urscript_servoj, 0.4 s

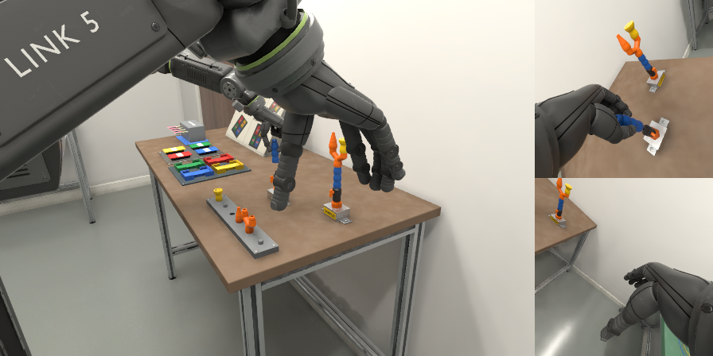R joints -61 70 88 122 88 -81 12, 360 -465 312, 0 0 -100, 100 0 0, 81, tips 13 -10 103, 18 89 104, 3 89 105, -11 90 102, -24 88 86. L joints 98 37 -112 90 77 -40 35, 612 117 161, -1 0 -100, -89 46 1, 13, tips 13 -25 104, 19 -49 105, 5 -51 105, -8 -35 48, -18 -35 43. Torso joints 752. Base. Camera 184 -703 439, 41 84 -37, 89 -45 -4
servoj([-1.0587, 1.2244, 1.5425, 2.1280, 1.5286, -1.4156, 0.2134]) # right
rq_move(0) # right
set_thumb([0.013, -0.010, 0.103]) # right
set_index([0.018, 0.089, 0.104]) # right
set_middle([0.003, 0.089, 0.105]) # right
set_ring([-0.011, 0.090, 0.102]) # right
set_little([-0.024, 0.088, 0.086]) # right
servoj([1.7176, 0.6428, -1.9562, 1.5649, 1.3356, -0.7042, 0.6074]) # left
rq_move(213) # left
set_thumb([0.013, -0.025, 0.104]) # left
set_index([0.019, -0.049, 0.105]) # left
set_middle([0.005, -0.051, 0.105]) # left
set_ring([-0.008, -0.035, 0.048]) # left
set_little([-0.018, -0.035, 0.043]) # left
set_torso([0.752])
set_base([0.000, 0.000, 0.0000])

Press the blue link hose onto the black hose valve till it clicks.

servoj([-1.0585, 1.2241, 1.5423, 2.1274, 1.5294, -1.4155, 0.2127]) # right
servoj([1.7054, 0.6355, -1.9567, 1.5494, 1.3195, -0.6931, 0.6110]) # left
rq_move(254) # left
set_thumb([0.013, -0.035, 0.101]) # left
set_index([0.018, -0.045, 0.103]) # left
set_middle([0.005, -0.044, 0.102]) # left
set_ring([-0.009, -0.035, 0.047]) # left
